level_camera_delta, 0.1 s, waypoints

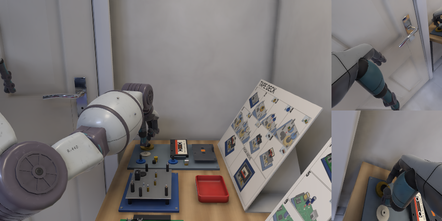R -69 385 953, 2 100 9, 31 -9 95, 5, tips 24 40 133, 27 75 135, 9 54 93. L -549 161 826, 0 100 0, -31 0 -95, 119, tips 21 13 152, 30 -130 154, 6 -130 154. Camera 1215, 0 26 96, 100 1 0

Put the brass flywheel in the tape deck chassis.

R499501500500500500495t500504500i500493500 L500500500502500500500
